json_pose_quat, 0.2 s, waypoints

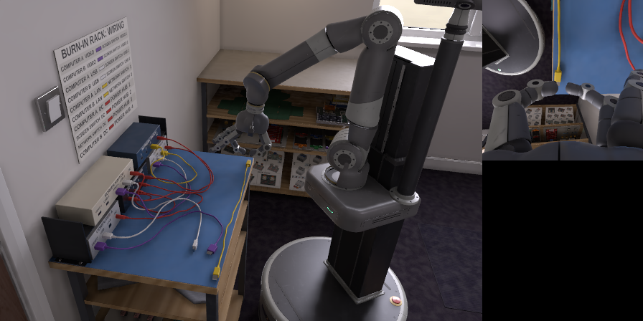R 313 -234 47, 9 -6 -99, 85 -51 11, 12, tips 0 -20 157, 30 121 160, 0 15 159, -30 125 157. Base. Camera 811 855 756, -34 -78 -52, -92 38 3
{"arm": {"position": [0.313, -0.234, 0.047], "rotation": [0.047, 0.869, 0.491, 0.027], "gripper": 0.012, "thumb": [0.000, -0.020, 0.157], "index": [0.030, 0.121, 0.160], "middle": [0.000, 0.015, 0.159], "ring": [-0.030, 0.125, 0.157]}, "base": [0.000, 0.000, 0.000]}

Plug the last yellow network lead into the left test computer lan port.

{"arm": {"position": [0.313, -0.234, 0.048], "rotation": [0.048, 0.869, 0.492, 0.027], "gripper": 0.013, "thumb": [0.000, -0.019, 0.157], "index": [0.030, 0.124, 0.156], "middle": [0.000, 0.017, 0.160]}}
